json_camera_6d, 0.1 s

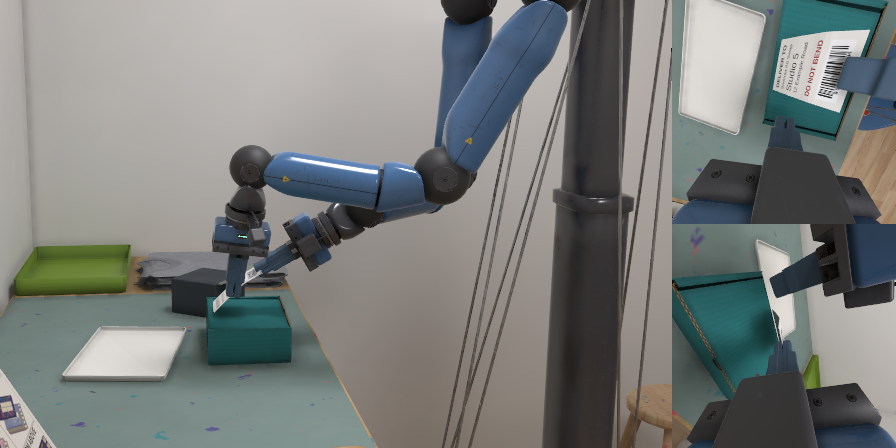R -137 81 1669, -86 51 -4, -48 -84 -23, 0. L -180 113 1587, -18 93 32, 97 12 20, 2. Base. Camera 527, 2 -98 -18
{"right": {"position": [-0.137, 0.081, 1.669], "rotation": [0.149, 0.177, -0.973, -0.484, -0.845, -0.228], "gripper": 0.000}, "left": {"position": [-0.180, 0.113, 1.587], "rotation": [-0.146, -0.346, 0.927, 0.973, 0.117, 0.197], "gripper": 0.002}, "base": [0.000, 0.000, 0.000]}

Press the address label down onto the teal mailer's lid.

{"right": {"position": [-0.131, 0.096, 1.672], "rotation": [0.143, 0.176, -0.974, -0.485, -0.845, -0.224], "gripper": 0.000}, "left": {"position": [-0.183, 0.112, 1.607], "rotation": [-0.146, -0.304, 0.941, 0.973, 0.127, 0.192], "gripper": 0.006}, "base": [0.000, 0.000, 0.000]}
